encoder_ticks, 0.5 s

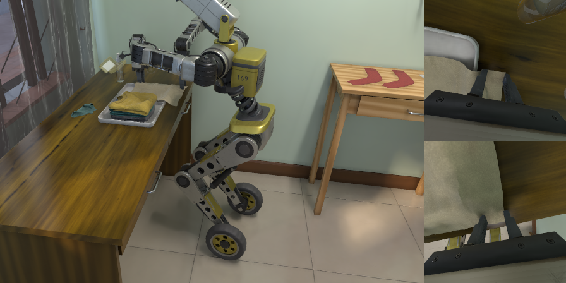R joints 103 41 -107 135 91 -78 81, 289 -124 769, 0 -1 -100, 20 -98 1, 36. L joints 93 -6 -100 56 98 -84 73, 498 -71 770, 0 0 -100, 21 -98 0, 34. Torso joints 241. Base. Camera -402 1469 1484, 27 -82 -51, -94 -34 5
3216,2515,831,3584,3084,1162,2968,36,3108,1979,916,2684,3168,1096,2880,34,241,0,0,2048

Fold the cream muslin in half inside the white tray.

3203,2507,822,3581,3066,1169,2974,36,3097,1983,911,2692,3160,1105,2886,34,241,0,0,2048
